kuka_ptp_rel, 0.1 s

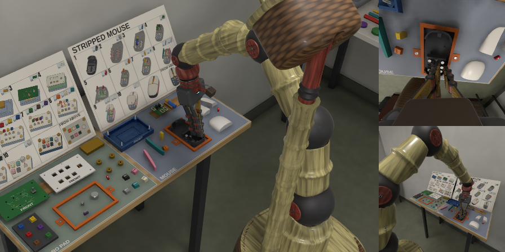R joints 0 16 27 89 -6 62 -17, 548 -21 36, -24 -9 -97, 36 -93 0, 9. Torso joints 46. Base. Camera -556 874 1327, 59 -46 -67, -57 -82 6

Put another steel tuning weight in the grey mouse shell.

PTP_REL {A1 0.01, A2 0.06, A3 -0.01, A4 -0.05, A5 -0.03, A6 0.03, A7 0.00}
GRIP(24.2)
